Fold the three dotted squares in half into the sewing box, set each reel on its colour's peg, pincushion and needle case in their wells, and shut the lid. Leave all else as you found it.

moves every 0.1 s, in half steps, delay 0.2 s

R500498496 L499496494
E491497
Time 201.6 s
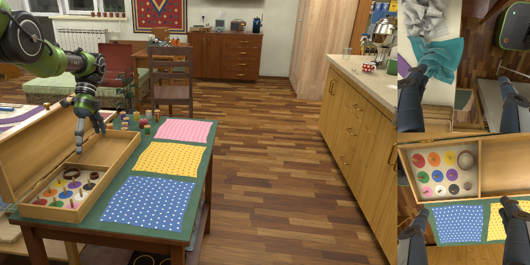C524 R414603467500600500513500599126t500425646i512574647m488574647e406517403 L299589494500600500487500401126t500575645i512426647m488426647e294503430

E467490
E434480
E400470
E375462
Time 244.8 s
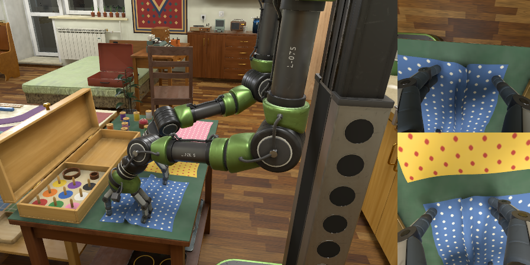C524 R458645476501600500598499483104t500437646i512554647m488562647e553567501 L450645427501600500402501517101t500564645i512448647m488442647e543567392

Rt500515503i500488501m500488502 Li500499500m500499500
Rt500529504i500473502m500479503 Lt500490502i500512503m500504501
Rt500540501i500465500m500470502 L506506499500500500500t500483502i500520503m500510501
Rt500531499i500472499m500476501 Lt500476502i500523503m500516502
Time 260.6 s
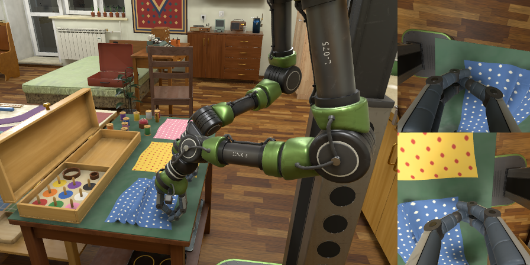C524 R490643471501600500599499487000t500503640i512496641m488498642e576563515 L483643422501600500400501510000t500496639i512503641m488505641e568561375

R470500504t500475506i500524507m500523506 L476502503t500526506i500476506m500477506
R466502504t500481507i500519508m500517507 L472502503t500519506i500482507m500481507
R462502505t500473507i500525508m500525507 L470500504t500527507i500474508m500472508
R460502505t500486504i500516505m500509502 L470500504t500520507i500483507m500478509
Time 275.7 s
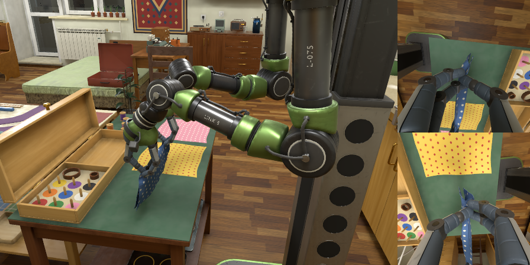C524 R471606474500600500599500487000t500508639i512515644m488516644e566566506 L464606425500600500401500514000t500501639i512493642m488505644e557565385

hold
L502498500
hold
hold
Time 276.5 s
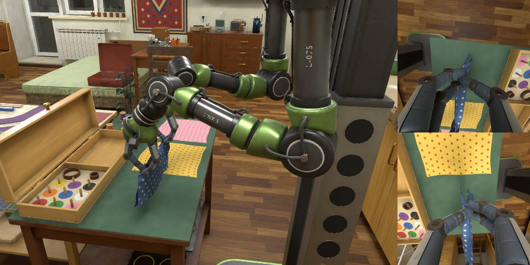C524 R470605474500600500599500487000t500508639i512515644m488516644e565566506 L464605426500600500401500514000t500501639i512493642m488505644e557565385

hold
hold
hold
hold
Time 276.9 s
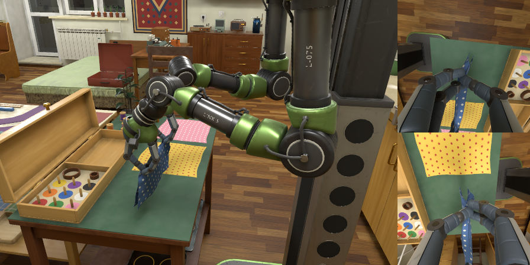C524 R471605474500600500599500487000t500508639i512515644m488516644e565566506 L464605426500600500401500514000t500501639i512493642m488505644e557565385

hold
B500498500
B500490500
R502498502 B500477500
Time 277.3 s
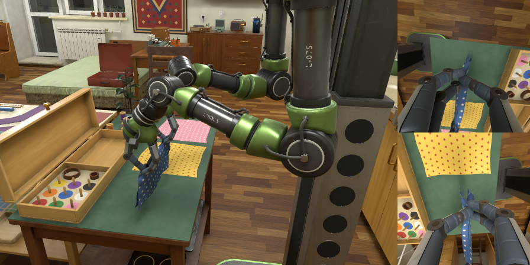C524 R471605474500600500599500487000t500508639i512515644m488516644e565566506 L464605426500600500401500514000t500501639i512493642m488505644e557565385

B499463500
B499452500
B499444500
L504498503498498500500 B499438500
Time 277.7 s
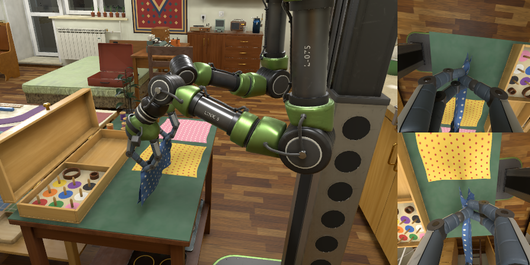C524 R472605480500600501599500487000t500508639i512515644m488516644e567566514 L465605432500600501401500514000t500501639i512493642m488505644e558565393

L502498498 B498437500
B498439500
B499445500
B499452500
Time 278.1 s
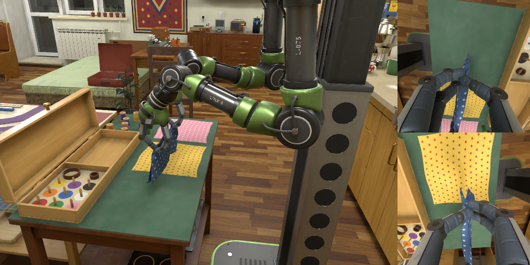C524 R476605510500600500599500487000t500508639i512515644m488517644e571566545 L469605462500600500401500513000t500501639i512493642m488505644e563565424

B499463500
B499476500
B500490500
hold
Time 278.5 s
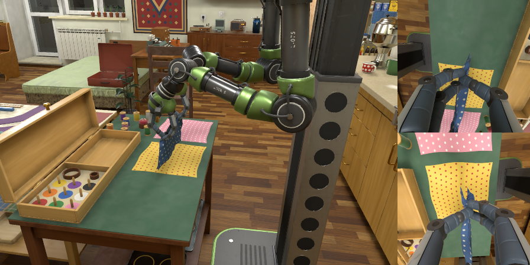C524 R479605529500600500599500487000t500508639i512515644m488517644e573566561 L472605481500600499401500513000t500501639i512493642m488505644e565565440

hold
hold
hold
hold
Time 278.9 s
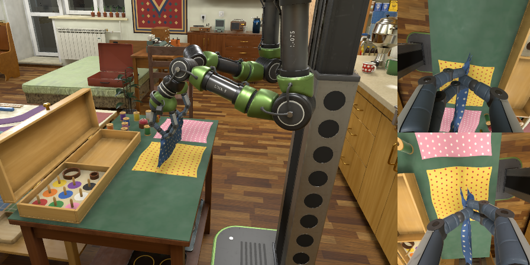C524 R479605528500600500599500487000t500508639i512515644m488517644e573566561 L472605480500600500401500513000t500501639i512493642m488505644e565565440

hold
hold
hold
hold
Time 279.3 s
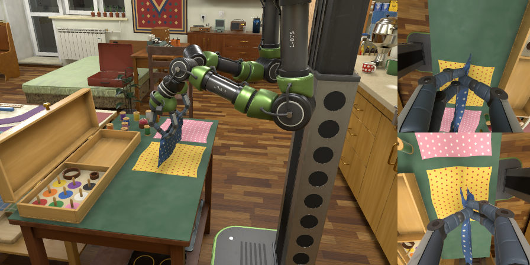C524 R479605529500600500599500487000t500508639i512515644m488517644e574566561 L472605481500600500401500513000t500501639i512493642m488505644e565565440

hold
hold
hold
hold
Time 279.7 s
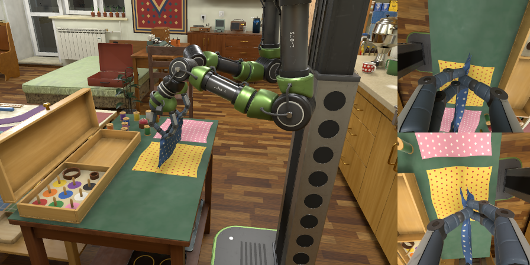C524 R479605529500600500599500487000t500508639i512515644m488517644e574566561 L472605481500600500401500513000t500501639i512493642m488505644e565565440

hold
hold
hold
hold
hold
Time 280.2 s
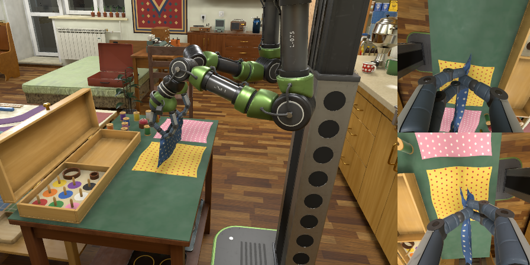C524 R479605529500600500599500487000t500508639i512515644m488517644e574566561 L472605481500600500401500513000t500501639i512493642m488505644e565565440

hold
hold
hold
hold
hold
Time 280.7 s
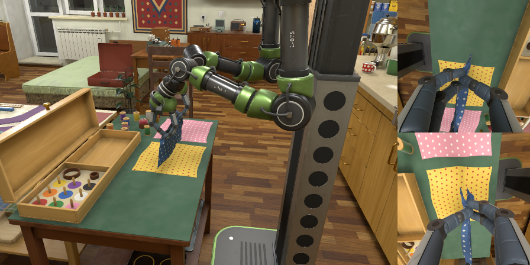C524 R479605529500600500599500487000t500508639i512515644m488517644e574566561 L472605481500600500401500513000t500501639i512493642m488505644e565565440

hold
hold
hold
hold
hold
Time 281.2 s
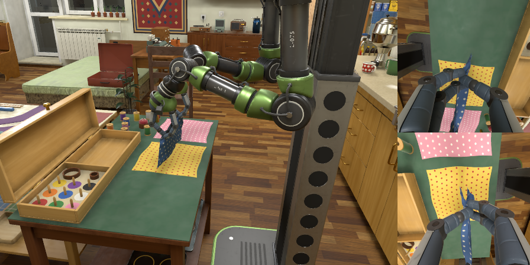C524 R479605529500600500599500487000t500508639i512515644m488517644e574566561 L472605481500600500401500513000t500501639i512494642m488505644e565565440

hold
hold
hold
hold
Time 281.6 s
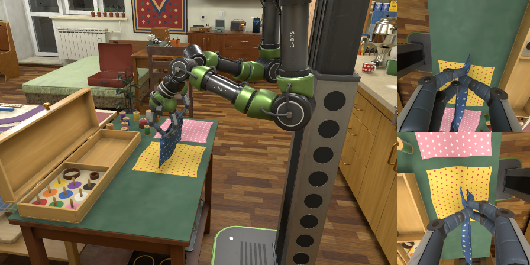C524 R479605529500600500599500487000t500508639i512515644m488517644e574566561 L472605481500600500401500513000t500501639i512494642m488505644e565565440

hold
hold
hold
R488498503500500502500 L488498503500500502500
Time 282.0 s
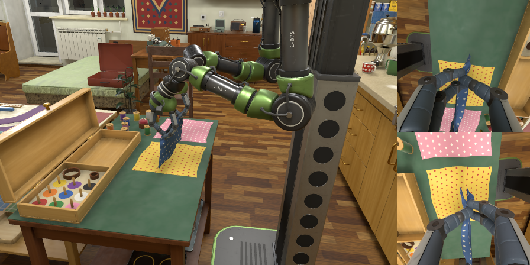C524 R479605529500600500599500487000t500508639i512515644m488517644e574566561 L472605481500600500401500513000t500501639i512494642m488505644e565565440

R475496507 L475496507
R459494511500500504500 L457494511500500504500
R447492515501500506500 L447492515501500506500
R439490516501502506500 L439492516501502506500
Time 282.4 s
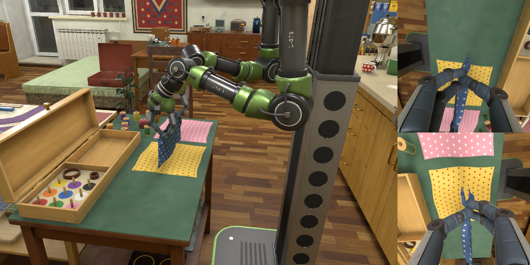C524 R475605530499600500599501487000t500508639i512515644m488517644e571566560 L468605482499600500401499513000t500501639i512494642m488505644e562566442

R432490519501502508500 L434490518501502508500
R428488519501502508500 L426488519501502508500
R424490522501500508500 L422488520501500508500
R420488520501500510500 L420490520501500508500
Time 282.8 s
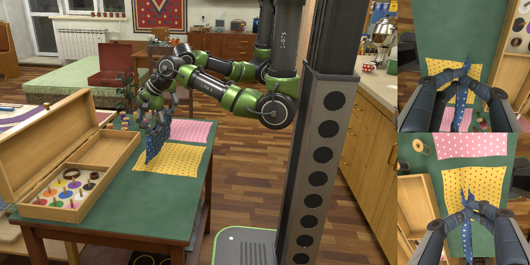C524 R464603533496600501599504486000t500508639i512515644m488517644e564567557 L457603485496600500401496514000t500501639i512494642m488505644e553567446

R418490520501500510500 L418490520501500510500
R418490520501502510500 L418492520501502510500
R420492520501502508500 L420492520501502510500
R424492520501502508500 L424492520501500508500
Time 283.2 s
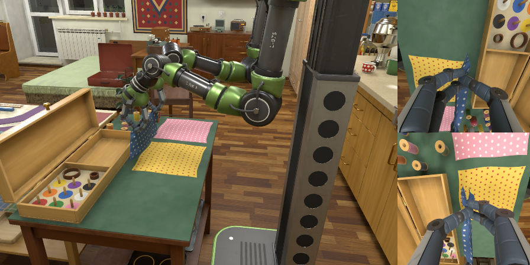C524 R450602536491600501599509486000t500508639i512515644m488517644e554566554 L443602488491600501401491514000t500501639i512494642m488505644e543566451

R426494517501500508500 L426494517501500508500
R430496517501500508500 L427496515501500508500
R429498515501500508500 L429498515501500508500
R429500515501500508500 L429500515501500508500
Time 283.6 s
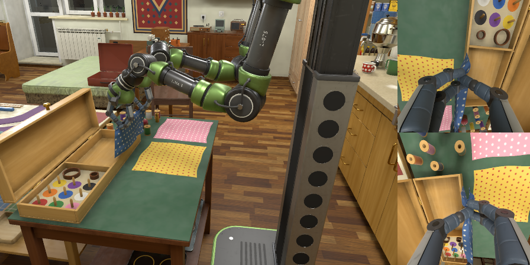C524 R436601540487599502598513486000t500508639i512515644m488517644e544564553 L429601491487599501402487514000t500501639i512494642m488505644e532565455

R427500515501500510500 L427500515501500508500
R425502515501500510500 L425502515501500510500
R425502515501500510500 L425502513501500510500
R425502513501500508500 L425504513501500510500
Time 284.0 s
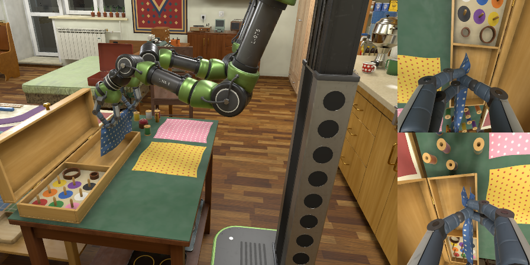C524 R424602542482598502597518486000t500508639i512515644m488517644e535562552 L416602494483598502403483514000t500501639i512495642m488505644e523562459

R427502513501500508500 L427504513501500508500t500484490
R431504513501500508500 L431504513501500508500t500509506i500493505m500495503
R435506512501500508500 L435504512501500508500t500507506i500495505m500491503
R441506511501500508500 L441504511i500496504
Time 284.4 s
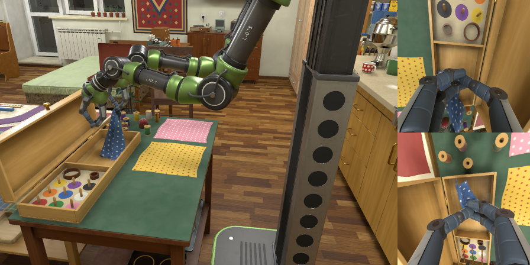C524 R411602544478598503597522486000t500508639i512515644m488517644e525558552 L403603496478598502403478514000t500502640i512495642m488504644e514558462

R447506511 L447506511501500506500t500502503i500501502
R455506508 L457506507t500502503i500504501
R468504506500500504500 L468506504i500504500m500496501
R484502502 Lt500502500i500504498m500499499
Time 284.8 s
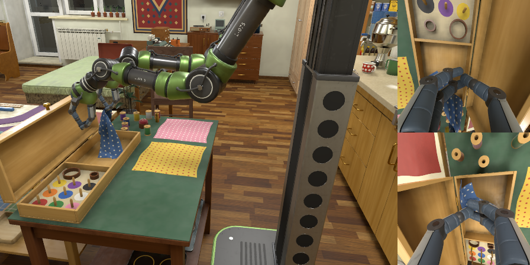C524 R402604546476597503596525486000t500508639i512515644m488517644e519555552 L394604498476597503404476514000t500502643i512491647m488499646e507555464

Lt500503501i500503499m500498500
Li500503499
Lt500504501
hold
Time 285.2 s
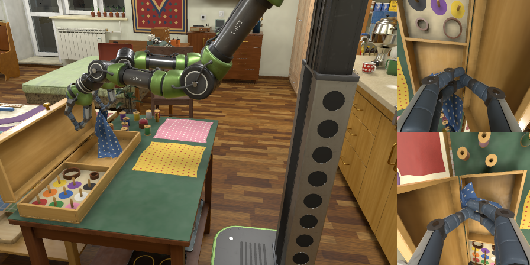C524 R398604547474597503596526486000t500508639i512515644m488517644e516553552 L391605498475597503404475514000t500501642i512493647m488499645e504552465

Lt500504501
Lm500497501
Lt500504502i500502499
hold
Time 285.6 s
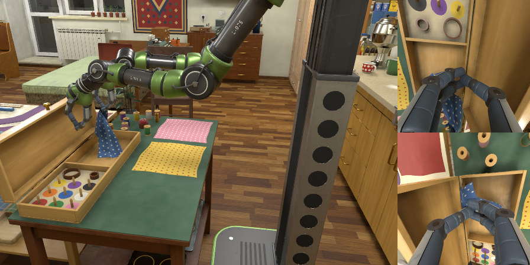C524 R398604547474597503596526486000t500508639i512515644m488517644e516553552 L391605498475597503404475514000t500502642i512493647m488499645e504552465

Lt500505501m500496501
hold
hold
hold
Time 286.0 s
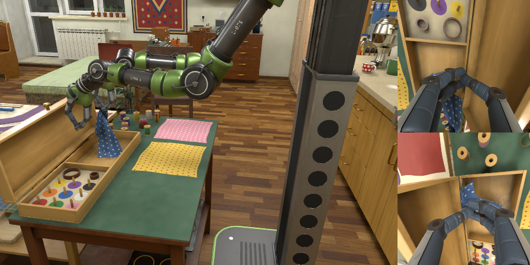C524 R398604547474597503596526486000t500508639i512515644m488517644e516553552 L391605498475597503404475514000t500503641i512494646m488499645e504552465

Lt500505502m500495502
R502496500
Re494506501 L502496500e494506501
Re494516501 Lt500499499i500503498m500500499e496516500
Re494526501 Lt500486492i500511494m500511494e494526501
Re494532501 Lt500476485i500519489m500520488e494532501
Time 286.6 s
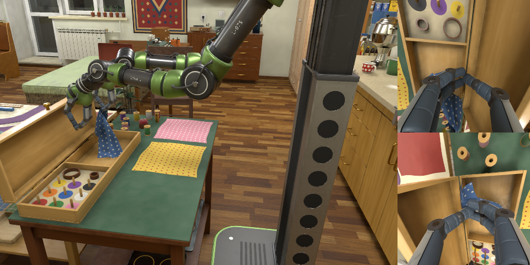C524 R398604547474597503596526486000t500508639i512515644m488517644e516554552 L391604498475597503404475514000t500507643i512495646m488495647e504554465

Re494538499 Lt500476484i500519489m500520488e494538501
R502496500e492542499 Lt500512505i500496503m500494503e492542503
Re492546499 Lt500511506i500496504e492546503
Re490546499 Lt500511505i500496503e490546503
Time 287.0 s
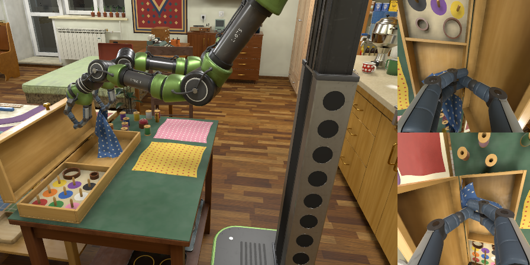C524 R398604547474597503596526486000t500508639i512515644m488517644e516561552 L391605498475597503404475514000t500499639i512499643m488500644e504560465

Re488544500 Le490544503
Re488540500 Lt500502501m500499501e488540503
R502498500e488536500 L502498500e488536503
Re490530499 Lt500504501m500500499e490530503
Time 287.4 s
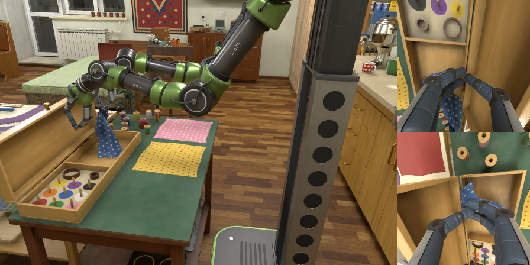C524 R398604547474597503596526486000t500508639i512515644m488517644e515569552 L391604498475597503404475514000t500511644i512495647m488493647e503568465

R502500500e490524499 L502500500t500494496i500508496m500508496e490524503
Re492516499 Lt500482490i500517492m500517491e492516503
Lt500472482i500524486m500524486
Lt500479487i500518489m500518490
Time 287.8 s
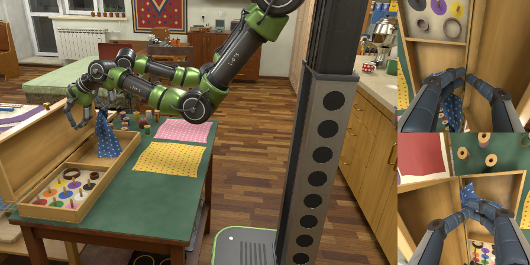C524 R398604547474596503595526486000t500508639i512515644m488517644e514573552 L391604498475597503404475514000t500512644i512496646m488494646e502572465

Lt500487493i500512493m500511494
Lt500495498i500505497m500505498
Lt500501501i500501500m500500501
Lt500507503i500496502m500495502
Lt500509503i500495502m500494502
